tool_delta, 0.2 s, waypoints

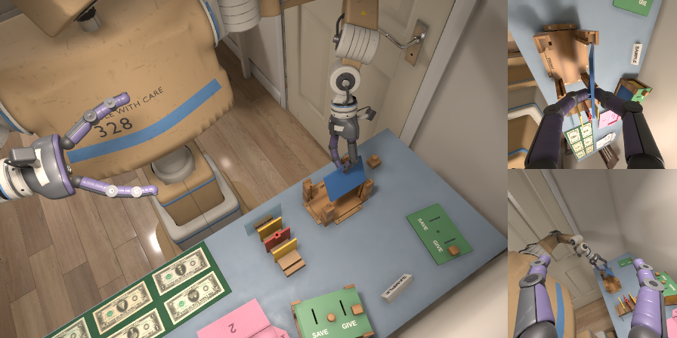R -228 421 303, 92 14 36, 28 41 -87, 126, tips 0 -74 146, 0 74 147. L 137 800 465, 2 89 -45, 47 -40 -78, 3, tips 0 8 145, 0 -11 146. Base. Camera 1770, -10 86 51, 99 11 0

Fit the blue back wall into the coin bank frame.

R500500500500500500500 L500501510500500500497t500480488i500531482 B500500499
